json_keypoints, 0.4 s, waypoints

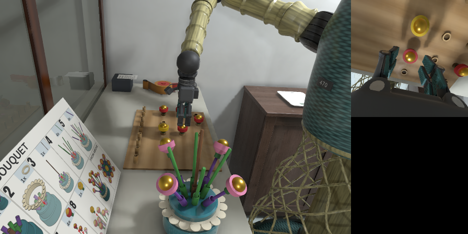R 561 -261 868, 0 0 -100, -14 -99 0, 60. Base. Camera 778 611 1324, -18 -87 -45, -98 17 6
{"arm": {"points": [560.7, -261.0, 988.0, 566.6, -221.6, 867.9, 555.5, -301.2, 868.1]}, "base": [0.0, 0.0, 0.000]}

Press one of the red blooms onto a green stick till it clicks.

{"arm": {"points": [559.8, -263.9, 942.0, 566.1, -224.5, 821.9, 554.2, -304.0, 822.0]}}
